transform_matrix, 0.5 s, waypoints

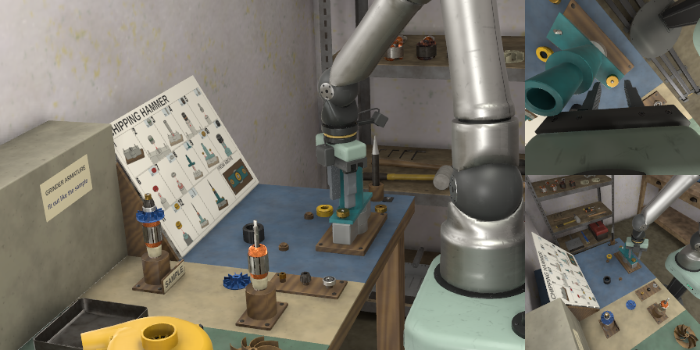R 335 -165 108, 0 0 -100, -76 65 0, 42. Camera -136 1357 757, 36 -86 -35, -93 -36 -7
matrix: -0.651 -0.759 0.002 0.335 -0.759 0.651 -0.003 -0.165 0.001 -0.004 -1.000 0.108; gripper: 0.042

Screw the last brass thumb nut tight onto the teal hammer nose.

matrix: -0.588 -0.809 0.001 0.333 -0.809 0.588 -0.002 -0.181 0.001 -0.003 -1.000 0.213
